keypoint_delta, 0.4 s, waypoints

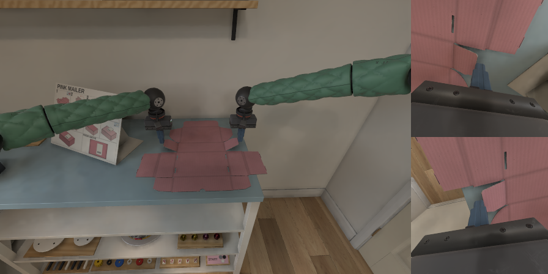R 165 509 698, -1 100 0, -100 -1 -3, 0. L -205 510 685, 1 100 0, -100 1 -3, 0. Base. Head -2 35. Camera 562, 0 58 81, 100 0 0

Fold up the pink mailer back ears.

R527533500474500500474496500 L473533499522501502530495502 B500500500
